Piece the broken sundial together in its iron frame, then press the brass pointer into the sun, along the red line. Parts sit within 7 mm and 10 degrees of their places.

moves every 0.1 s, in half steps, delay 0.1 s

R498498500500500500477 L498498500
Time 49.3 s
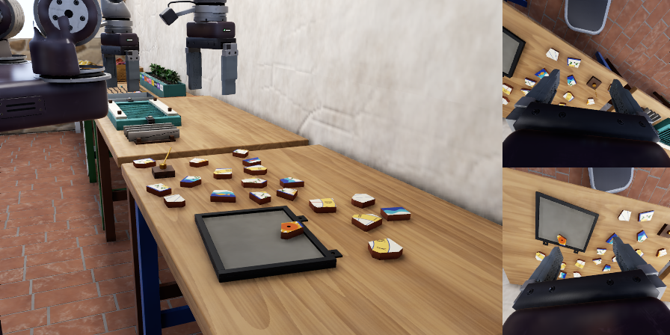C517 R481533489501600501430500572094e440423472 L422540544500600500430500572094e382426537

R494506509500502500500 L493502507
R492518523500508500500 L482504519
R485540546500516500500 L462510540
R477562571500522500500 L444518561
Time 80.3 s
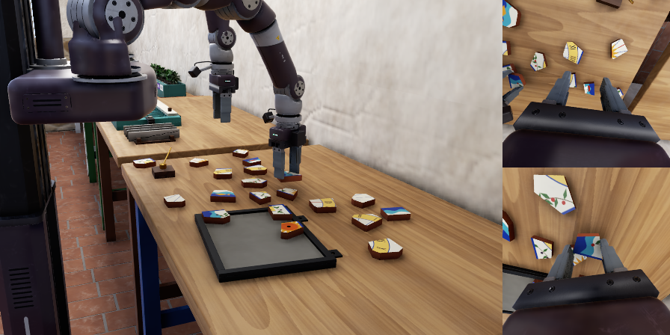C517 R523596543501600501571498571051e492482515 L485576599499600499457500590056e464453586

R462486373498502502500 L568590553503480496500
R462494373 L568584553503480496500
R464498374 L562574550503482496500
R464498374 L553562542500484498500
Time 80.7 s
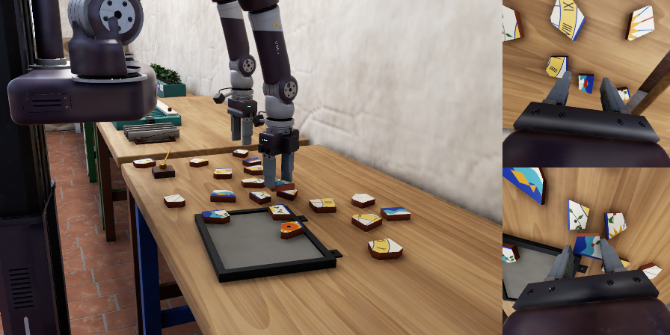C517 R516594520501600501571499570051e495472503 L497592609499600500446500584056e473474594

R464498374 L539544530500488498500
R462498373 L525528517503492496500
R462498373 L511516508
R464498374 L504512501
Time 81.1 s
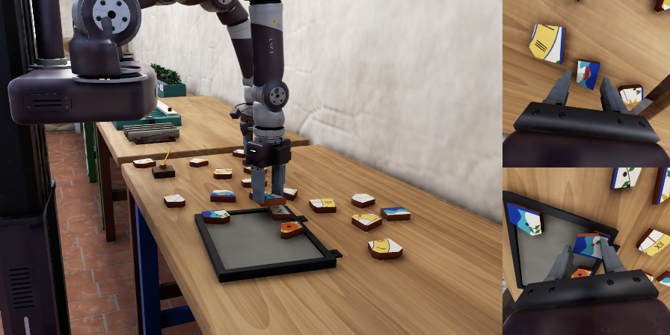C517 R509594494501600500571499570051e498468487 L505601614500600500440500580056e476483596

R468498374500502500500 L500508498
R468498374 L498504498500500500500
R468498376 L498502500
R467498378
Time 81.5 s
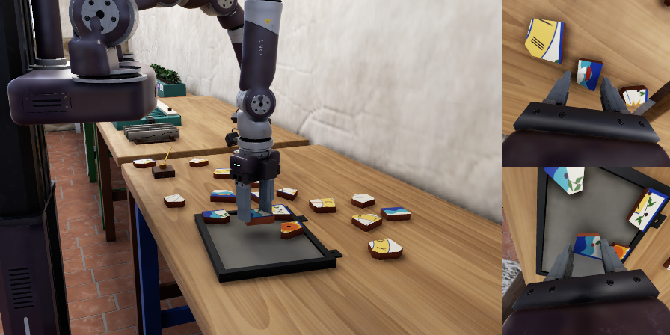C517 R501594465501600501572498569051e496468464 L505603615500600500440500580056e476485596

R472498387
R475498402
R483498428
R488500455
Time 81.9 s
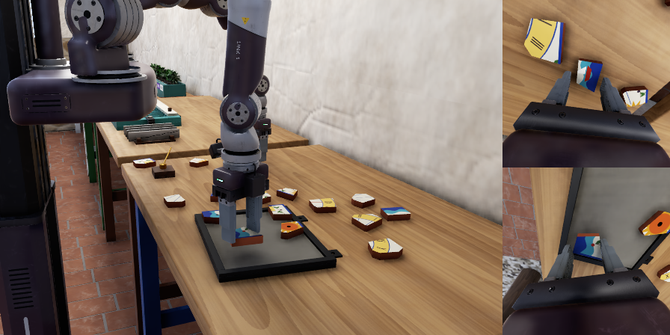C517 R496594444501600500572499569051e491468446 L505603614500600500440500580056e476485596

R495504481
R497508493
R498508500
R498506500
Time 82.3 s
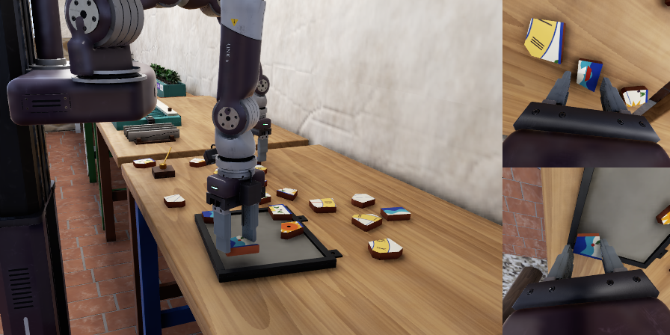C517 R495596442501600500572500569051e490469443 L505603615500600500440500580056e476485596

hold
R500500498
R500500500
hold
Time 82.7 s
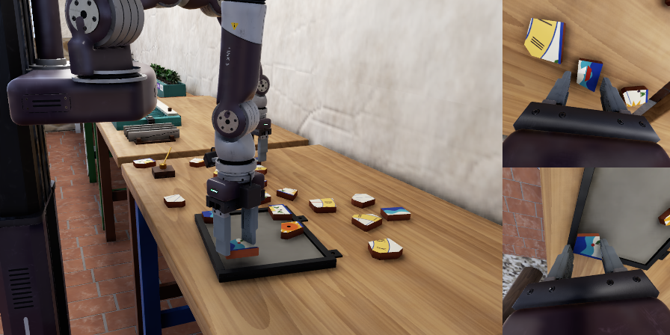C517 R496597442501600500572500569051e491470443 L505603615500600500440500580056e476485596

hold
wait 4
R498500502 L498498502
hold
hold
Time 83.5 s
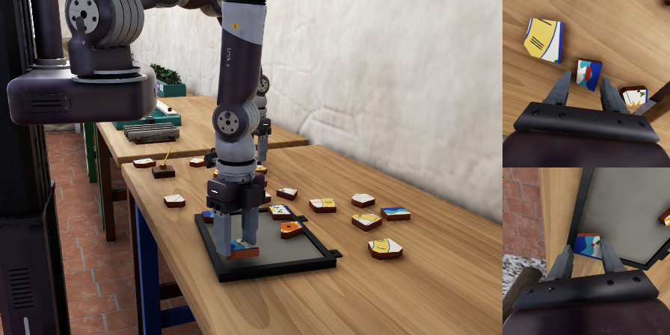C517 R496597442501600500572500569051e491470444 L505603615500600500440500580056e476485596

hold
R498500500500502500500
R498502498
R498506498
R498508500
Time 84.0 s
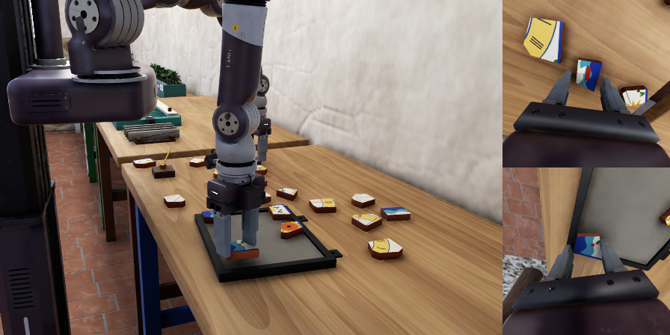C517 R496598442501600500573500569051e491471443 L505603615500600500440500580056e476485596

R498510500
R498510500
R498510500
R498510500
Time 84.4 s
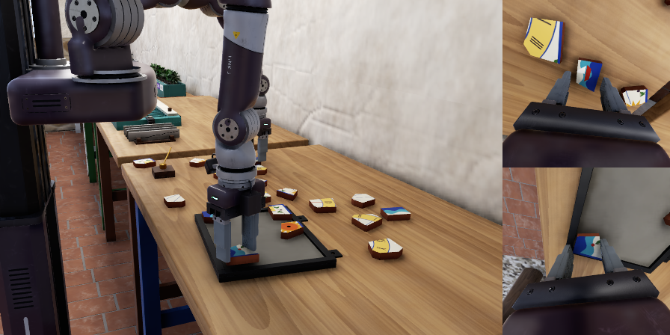C517 R496600442501600500573500569051e492474443 L505603615500600500440500580056e476485596

R498510500
R496506499
R496502497
R497500495
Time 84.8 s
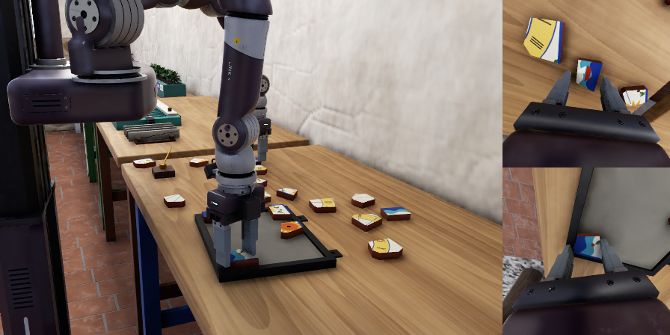C517 R495602442501600500573500569051e492475443 L505603615500600500440500580056e476485596

hold
hold
R498498500500500500510
R498498500500500500507
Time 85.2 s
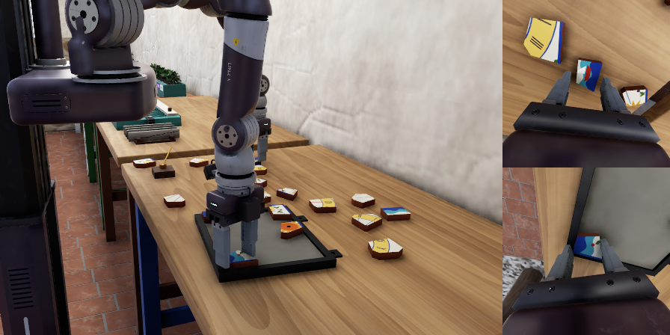C517 R495602441501600500573500569061e492475442 L505603615500600500440500580056e476485596

hold
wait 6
L498500500500502500500
L498504500
L498508500
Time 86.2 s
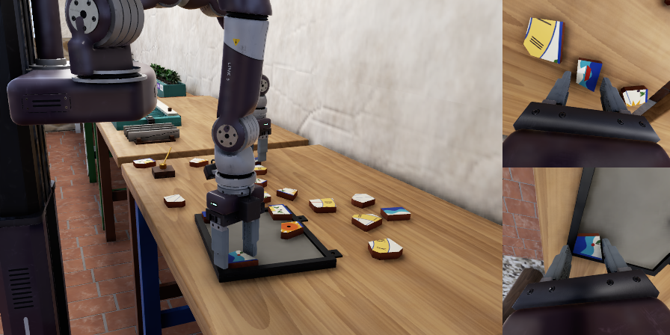C517 R495602441501600500573500569058e492475442 L505604615500600500441500580056e476486597

L498508500
L498510500
L498510500
L498510500
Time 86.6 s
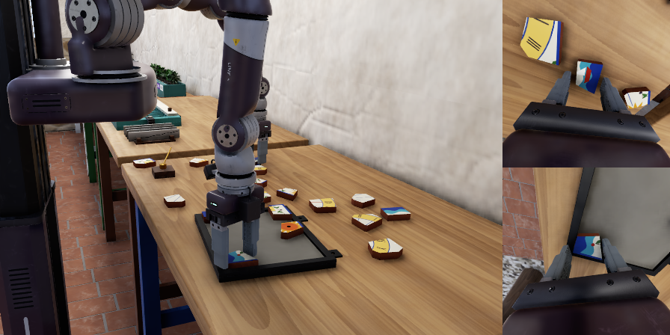C517 R495602441501600500573500569058e492475442 L505606615500600500441500581056e476488597

L498510500
L498510500
L498510500
L498510500
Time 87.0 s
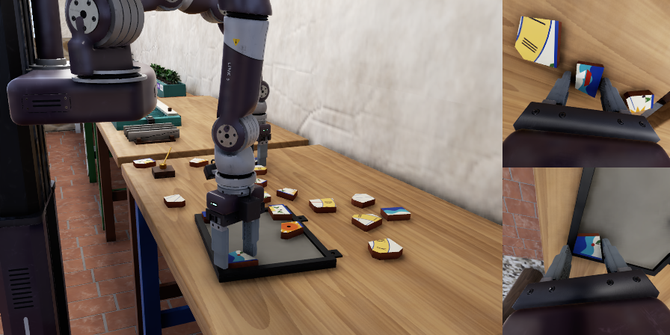C517 R495602441501600500573500569058e492475442 L505608615500600500441500581056e476490597

L498498500
hold
hold
hold
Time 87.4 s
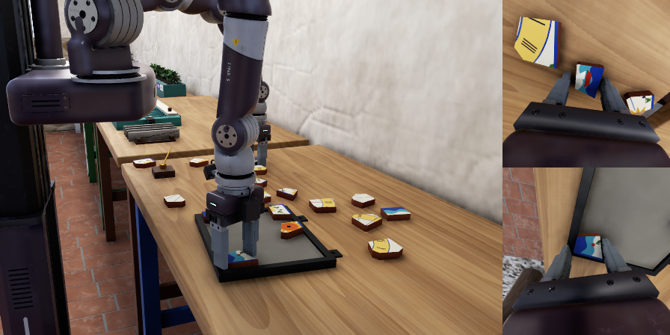C517 R495602441501600500573500569058e492475442 L505608615500600500441500581056e476490597

hold
hold
L498486500
L498476500
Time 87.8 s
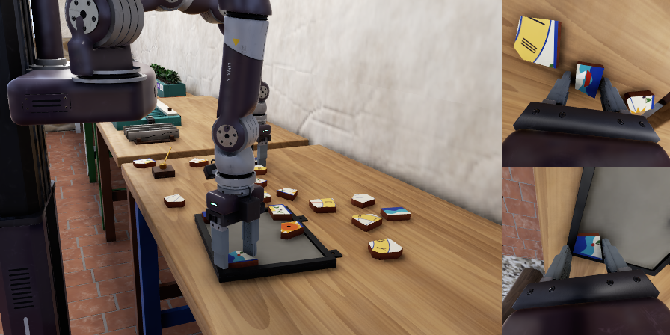C517 R495602441501600500573500569058e492475442 L505608615500600500441500581056e476489597

L498480500
hold
hold
hold
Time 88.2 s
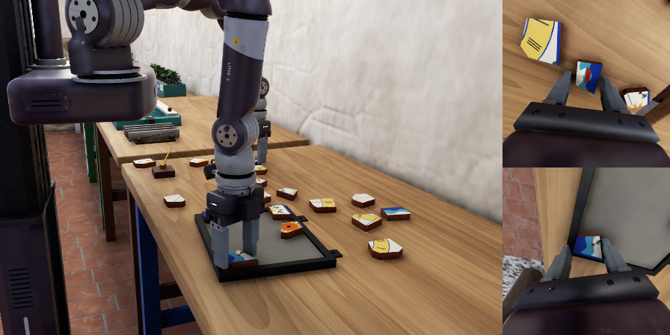C517 R495602441501600500573500569058e492475442 L505605615500600500441500581056e476487597

L500498500500500500470
hold
L498498500
hold
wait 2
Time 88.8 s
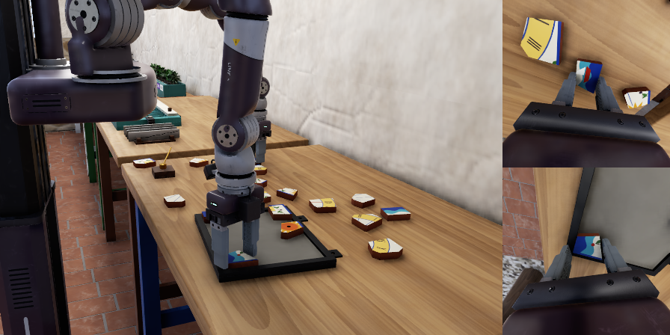C517 R495602441501600500573500569058e492475442 L505605615500600500441500581038e476487597

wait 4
R498482500 L498482500
R496468497 L499464496
R489474484 L499456482500490500500
R478488465 L498462457500478500500
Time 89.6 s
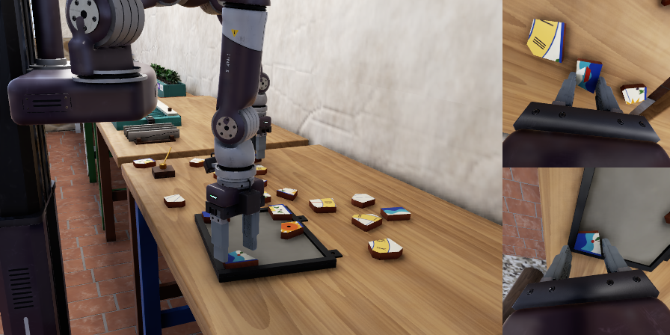C517 R494598440501600499573500569058e490471441 L505600613500600500439500579038e476481595

R462484438 L500476421500462500500
R449470413 L500490388500446500500
R441456398 L497496369500438500500
R436444393 L493498362498434500500
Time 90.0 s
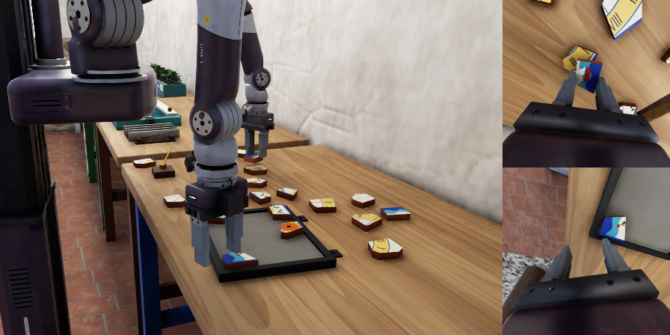C517 R485592423501600500573499569058e479466427 L505597592500600501415500553038e479475582

R434440392 L490498364498440500500
R434438392502500502500 L488500364498448500500
R443442400 L484500365498466500500
R449450411 L482500367498482500500
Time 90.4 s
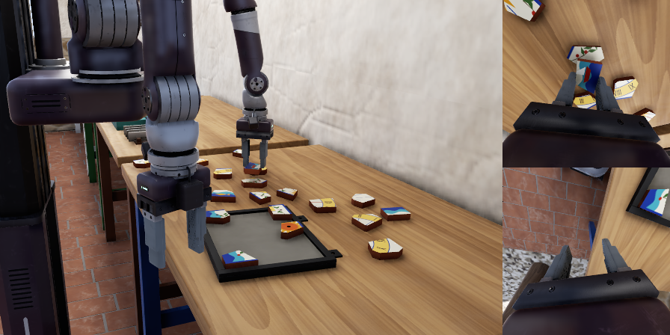C517 R471579399501600501572499569058e463455416 L503597560500600501402500518038e482473561

R461464436 L478498366
R475476461 L474498365498502500500
R487488483 L471492367
L469486366498504500500
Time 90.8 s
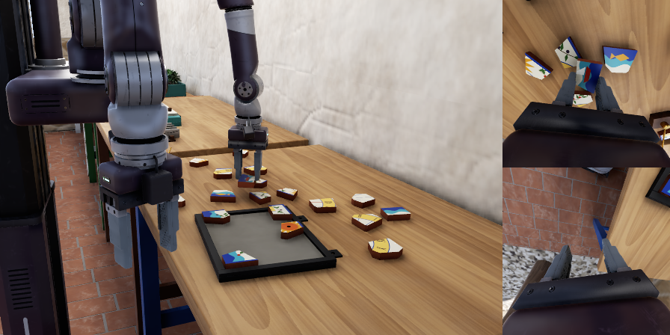C517 R466575392500600500572500569058e457452414 L499596535501600501402500517038e479472539

L465488368496500499500
L463496369496492501500
L459500369498476502500
L459500370498460500500
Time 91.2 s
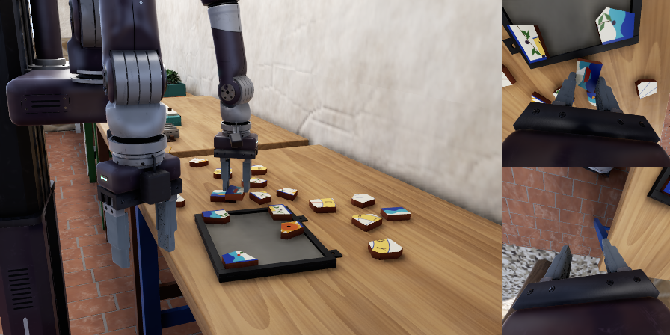C517 R466575392500600500573500569058e457452414 L491595507501600501400500510038e471472519

L458498383498452500500
L462498397498452500500
L472498428498462500500
L482498456498476500500
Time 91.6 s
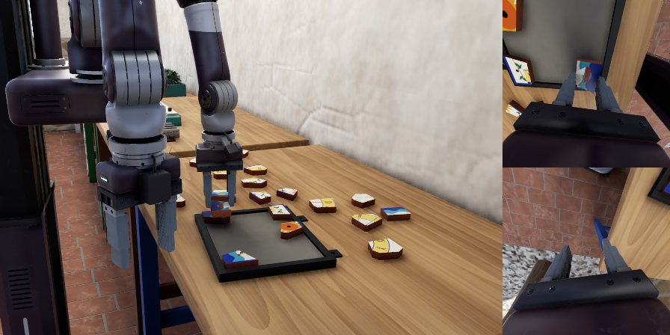C517 R466575392500600500572500569058e457452414 L483595485501600501403501476038e463474506

L492502478
L497508493498496502500
L500510502
L500506502
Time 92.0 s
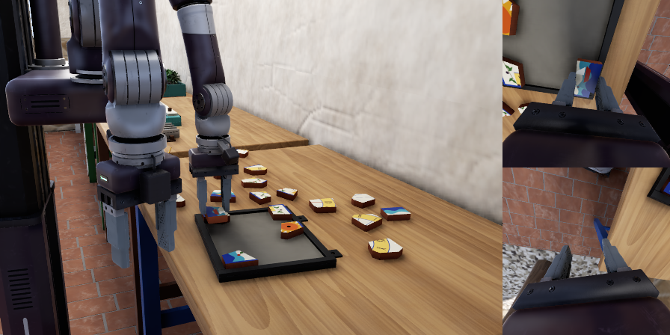C517 R466575392500600500572500569058e457452414 L482596483500600500404500473038e462476504

L500502500
hold
L500500502
hold
hold
